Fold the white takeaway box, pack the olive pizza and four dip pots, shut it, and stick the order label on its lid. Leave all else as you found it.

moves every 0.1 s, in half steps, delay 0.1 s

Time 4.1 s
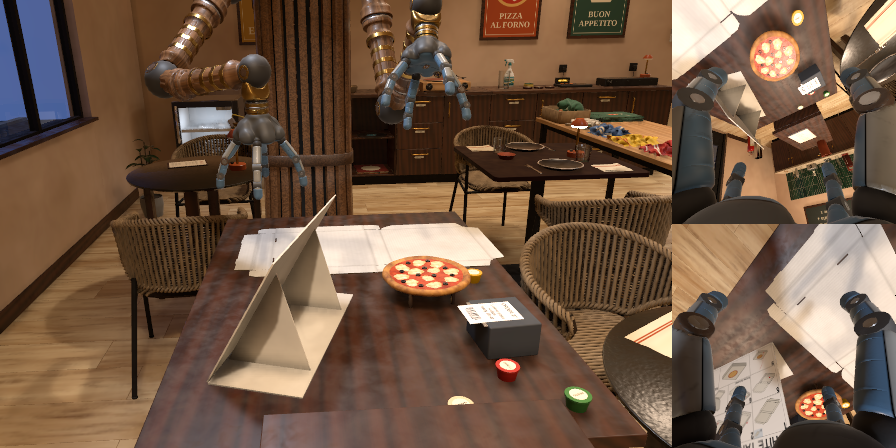C519 R444590594500600500600500504195t500390679i609500679m500609679r391500679e366528662 L549542583495585448596519521195t500610679i610500679m500390679r390500679e541556692

L494502503500506498500
L498500504500502500500
hold
hold
hold
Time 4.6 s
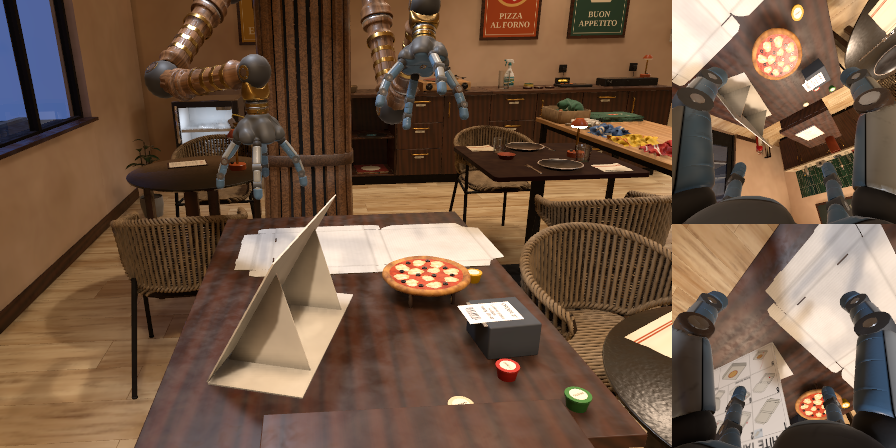C519 R444590594500600500600500504195t500390679i609500679m500609679r391500679e366528662 L548542583493585448597518517195t500610679i610500679m500390679r390500679e541556692

hold
hold
L498502504
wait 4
R498500502500498500500
R492498499500496502500
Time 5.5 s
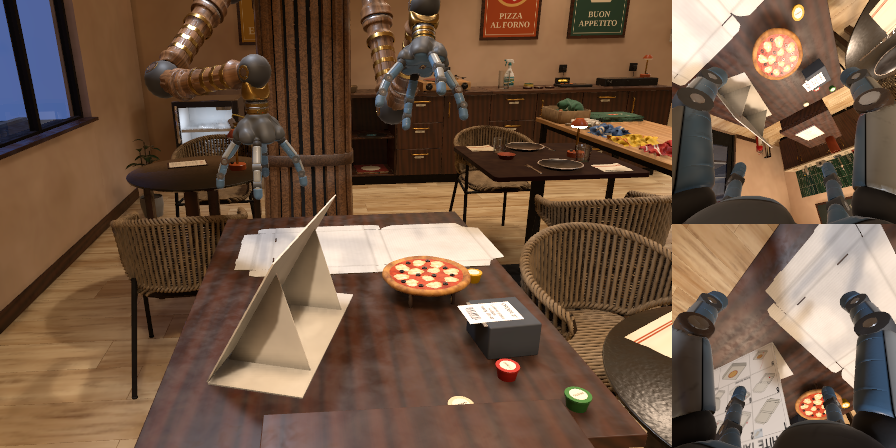C519 R444590594500600500600500505195t500390679i609500679m500609679r391500679e366528662 L547542583493585448597518517195t500610679i610500679m500390679r390500679e541556693

R486494498500494504500
R480492496500490504500e487480490
R474488495500486504500e481474488
R469486492501484506500e479470486
R463484492503484506500e480468484
